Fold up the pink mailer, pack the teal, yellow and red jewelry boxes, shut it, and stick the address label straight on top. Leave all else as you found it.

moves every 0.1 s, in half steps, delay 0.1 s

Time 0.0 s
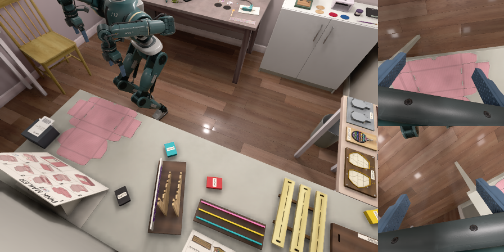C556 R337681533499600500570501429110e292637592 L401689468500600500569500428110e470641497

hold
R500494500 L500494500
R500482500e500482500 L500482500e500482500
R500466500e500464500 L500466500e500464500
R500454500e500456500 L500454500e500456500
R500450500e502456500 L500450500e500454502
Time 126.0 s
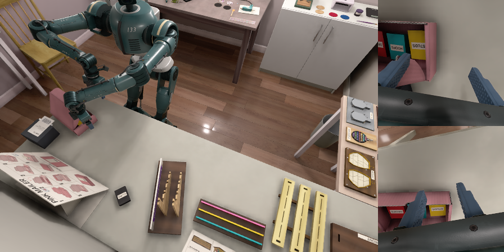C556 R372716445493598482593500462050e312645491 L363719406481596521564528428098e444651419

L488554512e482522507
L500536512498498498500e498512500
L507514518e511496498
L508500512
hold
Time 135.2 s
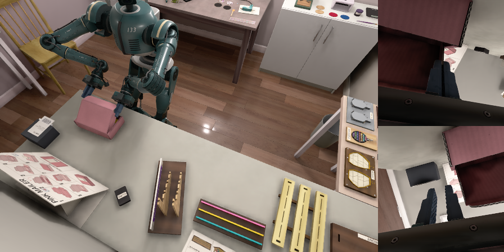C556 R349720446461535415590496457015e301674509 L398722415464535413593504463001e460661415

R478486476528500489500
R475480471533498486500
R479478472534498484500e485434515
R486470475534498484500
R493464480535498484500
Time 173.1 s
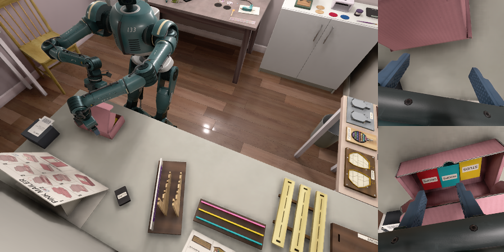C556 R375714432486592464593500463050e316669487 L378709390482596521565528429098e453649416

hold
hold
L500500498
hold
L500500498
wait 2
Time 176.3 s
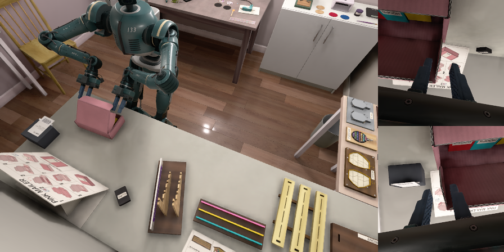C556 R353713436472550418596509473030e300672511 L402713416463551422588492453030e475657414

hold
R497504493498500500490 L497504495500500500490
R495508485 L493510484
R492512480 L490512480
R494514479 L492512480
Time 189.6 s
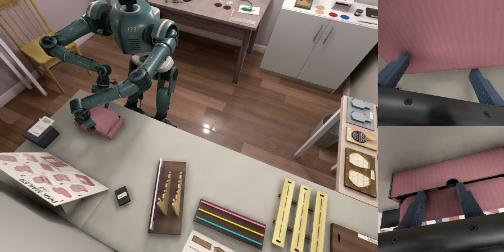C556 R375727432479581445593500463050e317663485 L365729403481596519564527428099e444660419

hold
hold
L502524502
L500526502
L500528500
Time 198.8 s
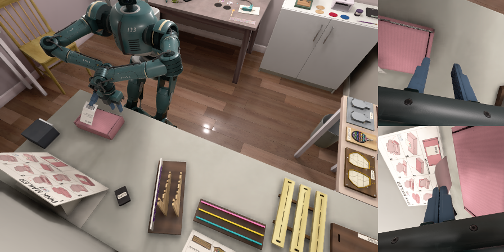C556 R370708421467538413514593535000e319662484 L407704411500600500593500463036e481635417

hold
R502516498
R505532497
R506534499500498500500
R504528499 L494502499e494492501
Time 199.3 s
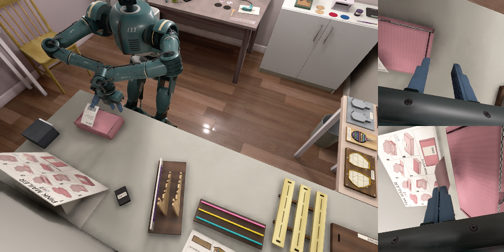C556 R371713421467538413514593535000e320666483 L407704411500600500593500463036e481635417

R503528505 L466508498
R504528511 L434516494
R504528511e509512496 L410524491
R504526509 L400526490
R504522509 L398526491
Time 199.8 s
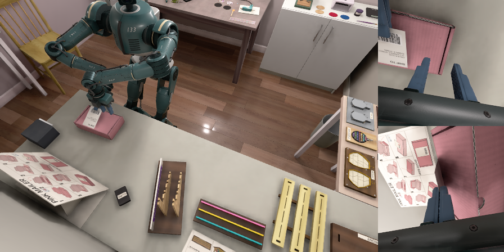C556 R372721423468538413514593535000e322670483 L389708409501600500593500463036e462638416

R502522509 L398528491
R501518506 L402534490500498502500e400532524
R500510502 L412544492
R500504502 L440562493
L472574497
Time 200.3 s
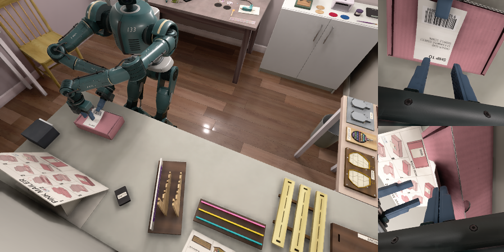C556 R372725425468538413514593535000e322672483 L365720407500600501593500464036e437649422

L492566499
L498548500
R500500500 L500526500
L500510500498498500500
hold
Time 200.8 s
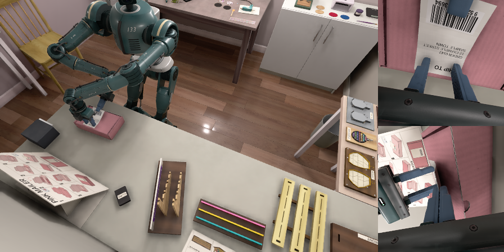C556 R372725425468537413514593535000e322672483 L364730407500600500594500465036e435655423

hold
R500500500500500500514
hold
hold
hold
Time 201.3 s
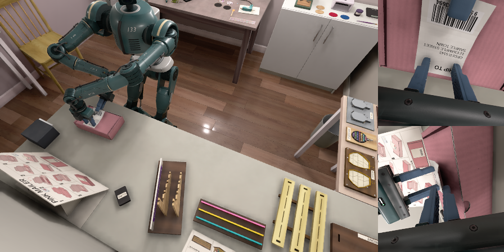C556 R372725424468537413514593535013e322673483 L364730407500600500594500465036e435655423

R502500502
R506496513
R511488528
R517482542
R518480546 L500506500
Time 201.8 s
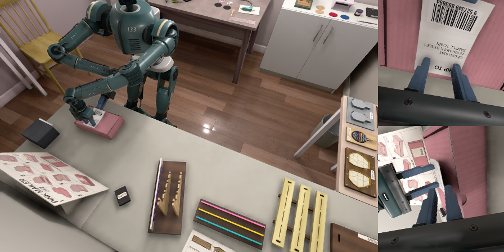C556 R375722431468537413514593535014e322673483 L364730407500600500594500465036e435655423

R511486530e507496493 L502492500
Re505494495 L503476507502500498500e504478499
L514476535511500496500e509478496
L525492564520500492500
L521516551516500493500
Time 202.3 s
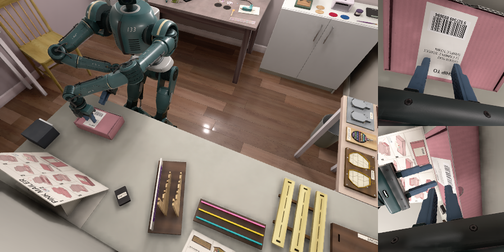C556 R376720435468537413514593535014e323673482 L367727415503600508594500465036e437652422

L510532522509500498500
L503524507
L500506502
R500502500 L502490502
L504474511503500496500
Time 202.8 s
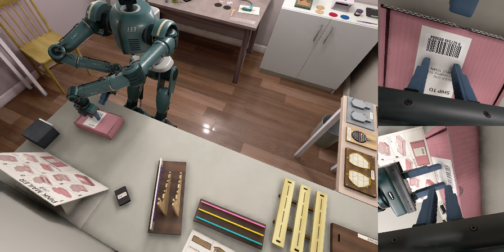C556 R376721435468538413514593535014e323673482 L368730418504599511594500465036e438654421

L514474535511500494500
L522492557518500493500e509494496
L518518546515500495500
L508534522509500496500
L503526507
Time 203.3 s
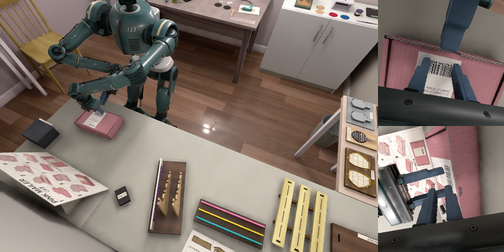C556 R376721435468537413514593535014e323673482 L372730428509597522594500465036e439655421

hold
L500508500
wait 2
L502472500500500500524
R498496500500500500540 L509438498
R492474509500500500540 L531422485
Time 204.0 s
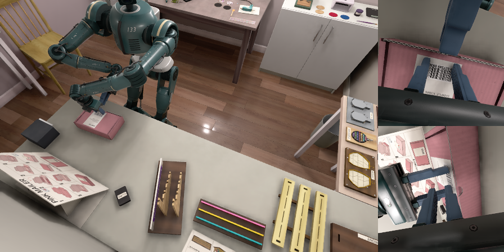C556 R376721435468538413514593535015e323673482 L372726428508597523594500465041e441652420

R485454515500500500540 L558428472
R483444517 L576438463e577460480
R480444519 L583448460e580464484
R483450517 L583454460e579474488
R486460512 L578458464e574478494
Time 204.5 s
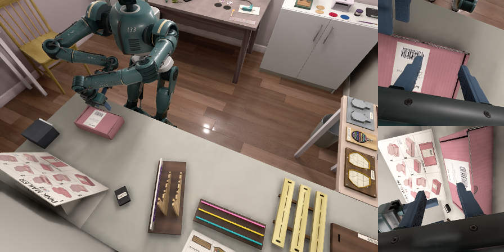C556 R372708439468538413514593535059e317665486 L391708419508597522594500465060e462642416

R493478505 L565464469e559480499
R498492502 L549474477502500498500
L527484487
hold
L500500500
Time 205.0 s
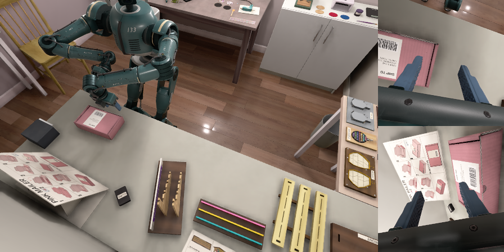C556 R370703440468537413514593535059e315663487 L404701413508597523594500465060e472639416

R500502500
hold
hold
hold
hold
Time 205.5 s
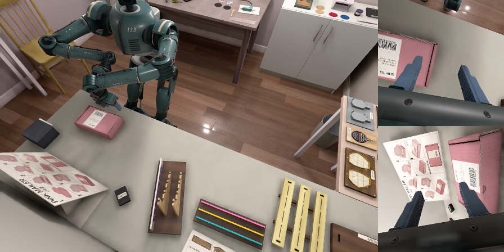C556 R370703440468537413514593535059e315663487 L404701413509597523594500465060e472639416

hold
hold
hold
hold
hold
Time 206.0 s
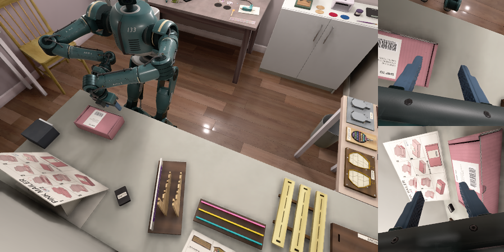C556 R370703440468537413514593535059e315663487 L404701413509597523594500465060e472639416

done
